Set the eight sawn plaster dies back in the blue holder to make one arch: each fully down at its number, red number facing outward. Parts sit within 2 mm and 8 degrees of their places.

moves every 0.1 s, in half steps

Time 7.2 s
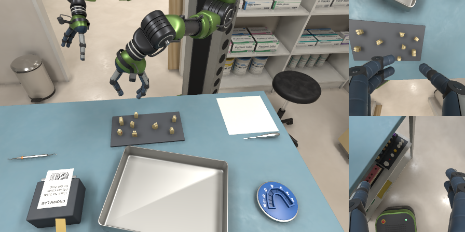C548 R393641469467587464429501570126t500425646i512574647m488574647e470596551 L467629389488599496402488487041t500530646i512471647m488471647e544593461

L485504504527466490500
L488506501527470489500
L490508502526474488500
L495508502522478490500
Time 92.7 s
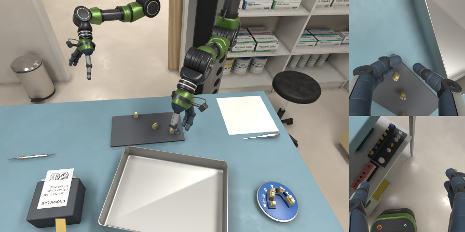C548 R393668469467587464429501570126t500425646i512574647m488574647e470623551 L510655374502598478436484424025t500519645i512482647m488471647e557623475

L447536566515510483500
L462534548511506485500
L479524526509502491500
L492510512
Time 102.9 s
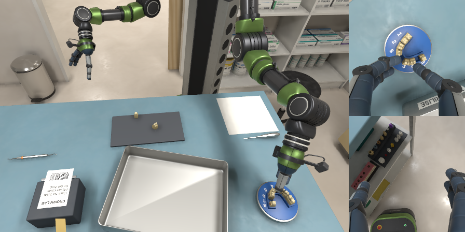C548 R393668469467587464429501570126t500425646i512574647m488574647e470623551 L581654323510598480442490419026t500519645i512482646m488471647e571608432

L385466534482516505500
L380474539481516507500
L380480543483516508500
L382482549486516507500
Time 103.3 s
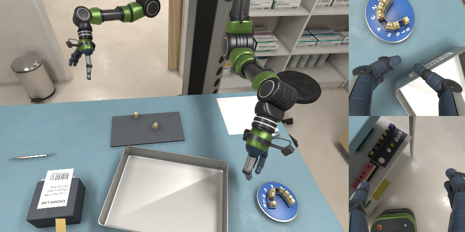C548 R393668469467587464429501570126t500425646i512574647m488574647e470623551 L559650330504595469435479427026t500519645i512482646m488471647e564615444

L383484551488516507500
L384486554490516507500
L385492557494518508500
L386496559497518507500
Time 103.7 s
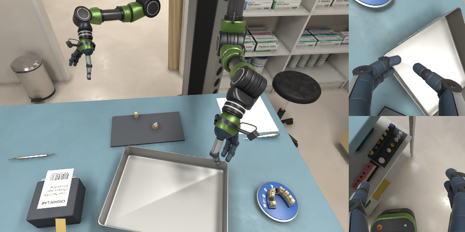C548 R393668469467587464429501570126t500425646i512574647m488574647e470623551 L538648340496593464429472435026t500519645i512482646m488471647e560619454

L387498562501518507500
L390498566506518507500
L391500568510518507500
L394504570514518504500
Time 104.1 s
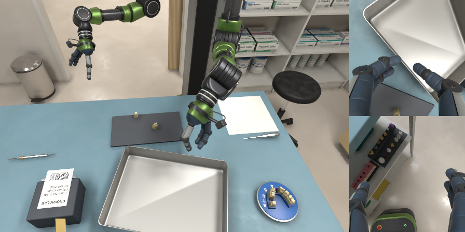C548 R393668469467587464429501570126t500425646i512574647m488574647e470623551 L518648352489594468423472443026t500519645i512482646m488471647e557621461

L397508573517520501500
L400512577522520501500
L401514580525518498500
L403514580529518496500
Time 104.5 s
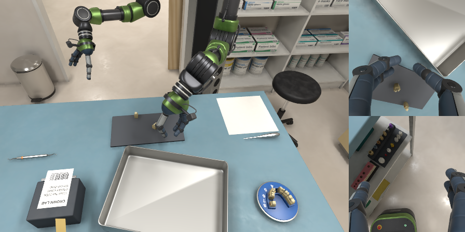C548 R393668469467587464429501570126t500425646i512574647m488574647e470623551 L499650366487598482417480449026t500519645i512482646m488471647e553621462

L405514581531518495500
L407514585534516494500
L410518588536516490500
L414522590536514488500
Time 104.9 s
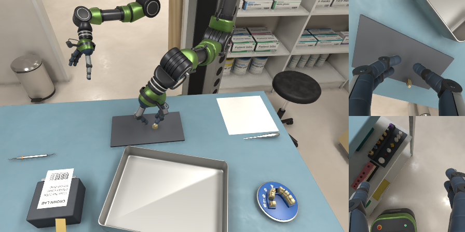C548 R393668469467587464429501570126t500425646i512574647m488574647e470623551 L482654382492600504411495455026t500519645i512482646m488471647e548620459

L417524592537514486500
L424526588535510486500
L433526581535508487500
L451526563529506489500
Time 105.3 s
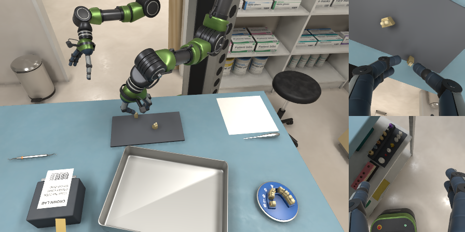C548 R393668469467587464429501570126t500425646i512574647m488574647e470623551 L469659398502597526408513462026t500519645i512482646m488471647e540617456

L468524545524504491500
L485516524
L495506511
hold
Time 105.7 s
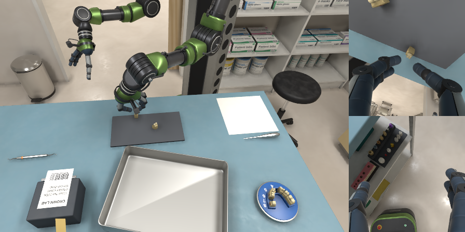C548 R393668469467587464429501570126t500425646i512574647m488574647e470623551 L466661402506594534409519464026t500519645i512482646m488471647e536616454

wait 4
L502500501
hold
L502500501
hold
hold
hold
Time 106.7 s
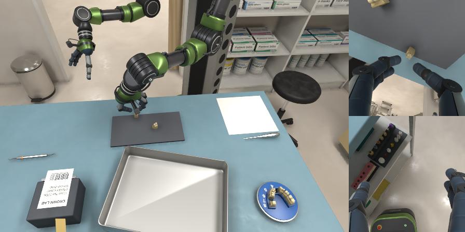C548 R393668469467587464429501570126t500425646i512574647m488574647e470623551 L466662402506594534408518464026t500519645i512482646m488471647e536616454

L502510501
L502520501502498501500
L502528501
L502530501
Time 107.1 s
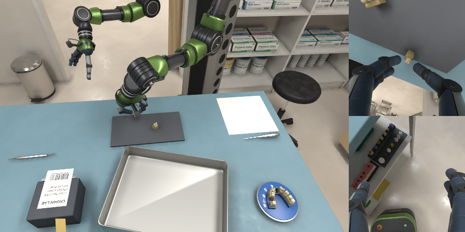C548 R393668469467587464429501570126t500425646i512574647m488574647e470623551 L466665402505594534409519464026t500519645i512482646m488471647e536616454

L502524501
L502518501
L502508501
hold
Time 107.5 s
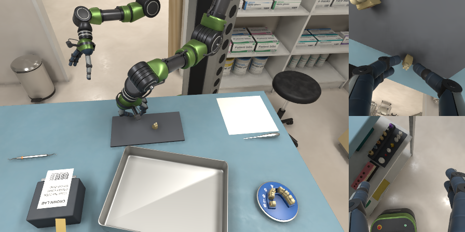C548 R393668469467587464429501570126t500425646i512574647m488574647e470623551 L466669402505594535409519464026t500519645i512482646m488471647e536616454

hold
hold
Lt500493500i500507500
hold
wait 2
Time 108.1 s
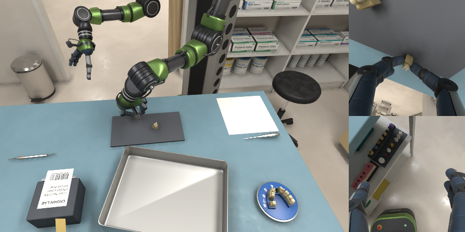C548 R393668469467587464429501570126t500425646i512574647m488574647e470623551 L466669402505594534409518463018t500514645i512487647m488471647e536616454

Lt500498500i500503500
Lt500497500i500505499
Lt500496500i500506499
Lt500495500i500507498
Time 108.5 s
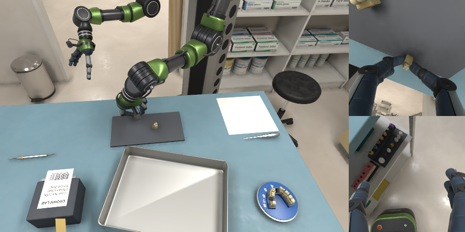C548 R393668469467587464429501570126t500425646i512574647m488574647e470623551 L466669402505594534409518463017t500513646i512488647m488471647e536616454

Lt500495499i500508498
Lt500495498i500509497
hold
hold
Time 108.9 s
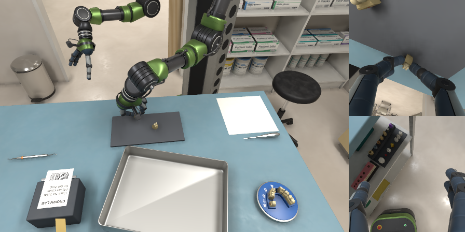C548 R393668469467587464429501570126t500425646i512574647m488574647e470623551 L466669402505594534409518463016t500512646i512488648m488471647e536616454

L502486501
L502472501
L502458501497502501500
L504454502494506504500
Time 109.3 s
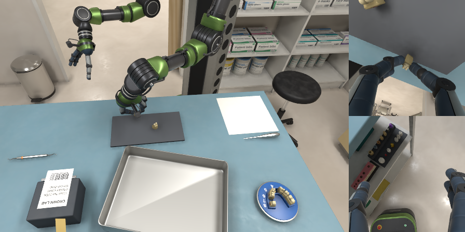C548 R393668469467587464429501570126t500425646i512574647m488574647e470623551 L466665402505594534409518464016t500512646i512488648m488471647e536616454

L504458500486512511500
L506466496479518517500
L507472490474522519500
L510474483469526519500
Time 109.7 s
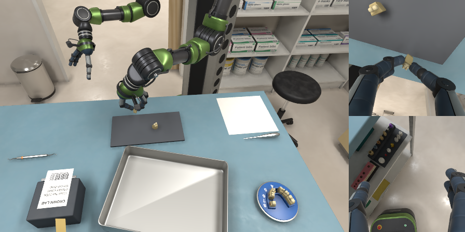C548 R393668469467587464429501570126t500425646i512574647m488574647e470623551 L467658401500597523404506471016t500512646i512488648m488471647e540618458

L515474474468528516500
L518474466469530514500
L521476459470532512500
L526480453470532508500
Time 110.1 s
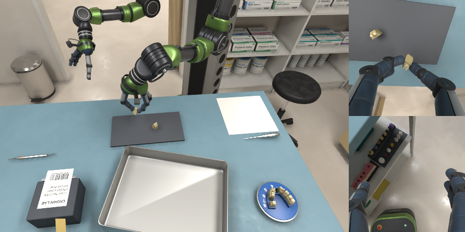C548 R393668469467587464429501570126t500425646i512574647m488574647e470623551 L469654396493600506401494487016t500512646i512488648m488471647e543619460

L530482446471534504500
L534482441472536503500
L539484436474538499500
L544486434476538495500
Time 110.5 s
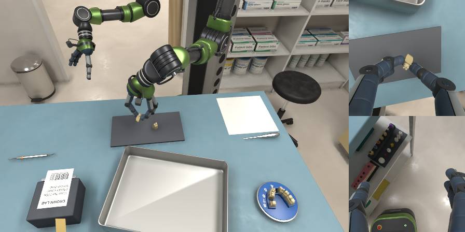C548 R393668469467587464429501570126t500425646i512574647m488574647e470623551 L475651383489599488401491514016t500512646i512488648m488471647e545619457

L547486432477538493500
L550486431477538492500
L555490431478538490500
L556492431479540488500
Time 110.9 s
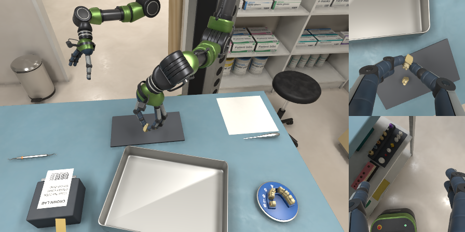C548 R393668469467587464429501570126t500425646i512574647m488574647e470623551 L483649370489597476408499538016t500512646i512488648m488471647e545616451

L560496433480540486500
L562496434480540486500
L563498437483538485500
L564498439483538485500
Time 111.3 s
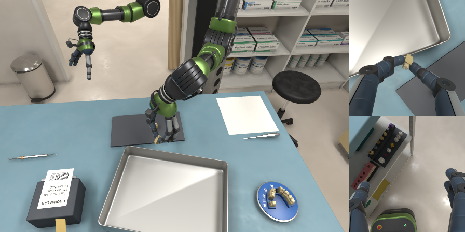C548 R393668469467587464429501570126t500425646i512574647m488574647e470623551 L494648357490594467421512559016t500512646i512488648m488471647e546614443

L567498441483538483500
L568498444482540483500
L569496446482540481500
L572498450482538481500
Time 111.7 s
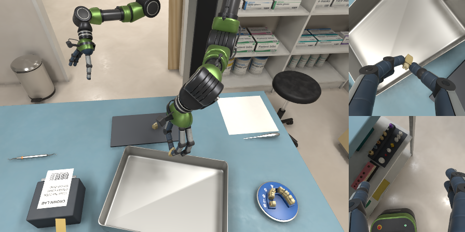C548 R393668469467587464429501570126t500425646i512574647m488574647e470623551 L506648346490591459440527575016t500512646i512488648m488471647e547610437

L574498451485538480500
L573498452486538478500
L572496454486538478500
L574498460487538476500
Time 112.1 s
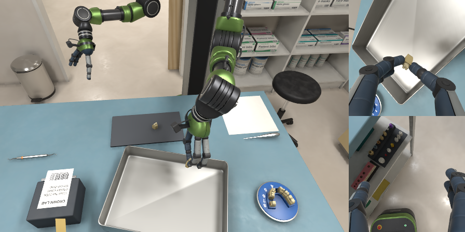C548 R393668469467587464429501570126t500425646i512574647m488574647e470623551 L518648338491588454460539583016t500512646i512488648m488471647e550607431

L576496460489536477500
L575496462491536476500
L574496464492538474500
L575496467495538473500
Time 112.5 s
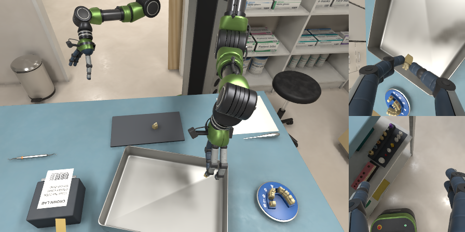C548 R393668469467587464429501570126t500425646i512574647m488574647e470623551 L533648329492586450491550586016t500512646i512488648m488471647e553604426

L573496470495538473500
L574494473497538474500
L573496477498538475500
L571498476500538476500
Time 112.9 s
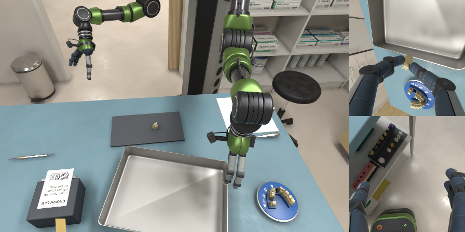C548 R393668469467587464429501570126t500425646i512574647m488574647e470623551 L547648323493586449520551584016t500512646i512488648m488471647e556601422

L569502479503538475500
L568504481505538476500
L567506485507538477500
L564506486506540478500
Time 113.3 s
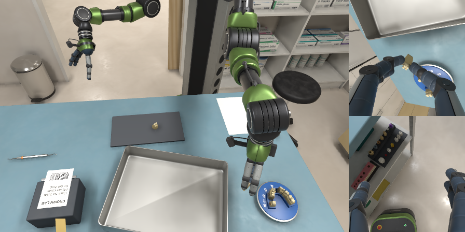C548 R393668469467587464429501570126t500425646i512574647m488574647e470623551 L559649319494588453547544577016t500512646i512488648m488471647e559597417

L561508489505540480500
L557508491505540480500
L552508493505542480500
L549510494507542481500
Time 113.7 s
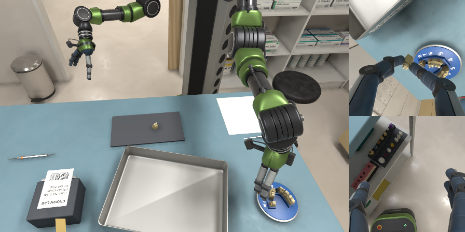C548 R393668469467587464429501570126t500425646i512574647m488574647e470623551 L570651316493591458570534563016t500512646i512488648m488471647e562595415

L545514494506542483500
L540518494505542485500
L534518498502540486500
L529516500501536487500
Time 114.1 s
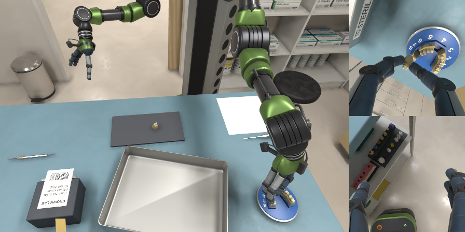C548 R393668469467587464429501570126t500425646i512574647m488574647e470623551 L577655315492593464587524543016t500512646i512488648m488471647e564594414

L522514501501532489500
L515510500502526492500
L508504502501516494500
hold
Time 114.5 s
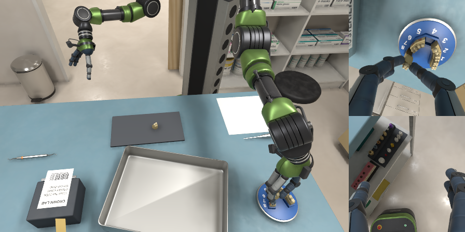C548 R393668469467587464429501570126t500425646i512574647m488574647e470623551 L581657314491594466594519527016t500512646i512488648m488471647e565595415

hold
hold
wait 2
L499496506
hold
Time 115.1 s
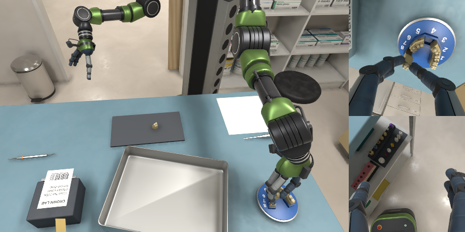C548 R393668469467587464429501570126t500425646i512574647m488574647e470623551 L581657315491594466595518527016t500512646i512488648m488471647e565595415

hold
hold
L499506502500500504500
L499516502501498507500
L501524503
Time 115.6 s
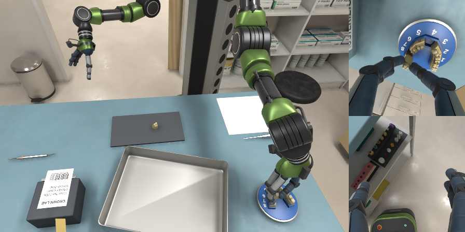C548 R393668469467587464429501570126t500425646i512574647m488574647e470623551 L580658315489594467594520527016t500512646i512488648m488471647e565595415

L501528503
L501526503
L499522502
L498518504
